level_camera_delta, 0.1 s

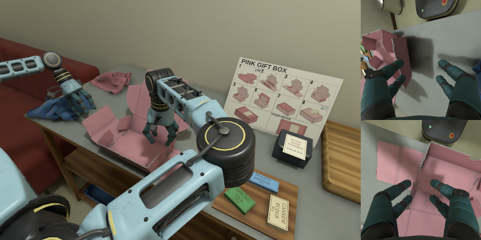R -42 493 505, 0 100 0, -98 0 18, 36, tips 18 -26 131, 19 26 131, -19 26 131, -19 -26 131. L -372 522 685, 49 82 -29, -67 57 47, 66, tips 18 41 131, 19 -41 131, -19 -40 131, -19 41 131. Base. Camera 614, 3 63 78, 100 -5 0

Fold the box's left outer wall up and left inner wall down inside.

R512522493500534500500t500499500i500501500m500501500r500501500 L498524497495490499500t500500500i500500500m500500500r500500500 B500500500
